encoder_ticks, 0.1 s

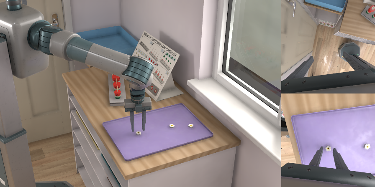R joints 74 80 -118 121 -119 55 0, 362 -462 41, 1 1 -100, 78 -62 0, 42. L joints 23 100 -6 117 106 -100 26, 384 545 435, 0 0 -100, 0 -100 0, 128. Torso joints 881. Base. Camera -868 -1659 1238, 63 60 -50, 69 -73 -1
2895,2954,704,3425,697,2675,2044,42,2306,3191,1975,3381,3259,910,2344,128,881,0,0,2048

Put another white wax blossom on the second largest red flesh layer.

2896,2952,704,3426,697,2677,2046,42,2306,3191,1976,3381,3259,910,2344,128,881,0,0,2048
